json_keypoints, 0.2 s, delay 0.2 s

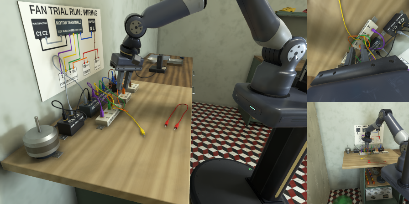R 687 9 137, 20 -7 -98, 82 55 13, 19. Base. Camera 649 649 388, -12 -89 -44, -99 10 6
{"arm": {"points": [662.7, 17.4, 254.5, 670.9, -1.5, 134.7, 703.2, 20.3, 139.9]}, "base": [0.0, 0.0, 0.000]}

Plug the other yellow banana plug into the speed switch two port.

{"arm": {"points": [650.7, 20.4, 228.0, 627.5, 48.6, 112.0, 663.3, 64.3, 115.4]}}
